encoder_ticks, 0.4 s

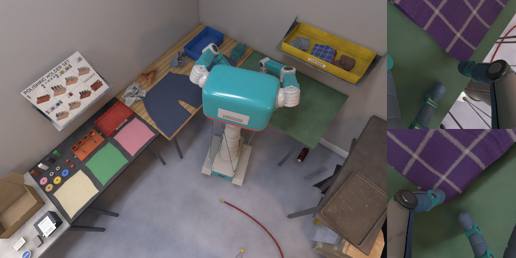R joints 66 12 -86 43 76 -68 -23, 521 -117 829, 0 -11 -99, 31 94 -11, 25, tips 0 -19 123, 96 0 108, 0 19 123, -96 0 108. L joints 75 20 -118 93 -92 16 -29, 290 -12 831, -19 -50 -85, -31 -79 53, 25, tips 0 19 123, 90 0 114, 0 -19 123, -95 0 110. Torso joints 578. Base. Camera -792 -85 2350, 40 22 -89, 35 -93 -8
2801,2181,1066,2539,2916,1269,1782,25,0,-19,123,96,0,108,0,19,123,-96,0,108,2903,2280,709,3110,1006,2228,1715,25,0,19,123,90,0,114,0,-19,123,-95,0,110,578,0,0,2048

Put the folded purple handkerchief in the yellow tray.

2823,2220,1038,2648,2898,1278,1909,25,0,-19,123,96,0,109,0,19,123,-96,0,109,2927,2319,705,3158,999,2232,1726,25,0,19,123,93,0,111,0,-19,123,-97,0,108,579,0,0,2048
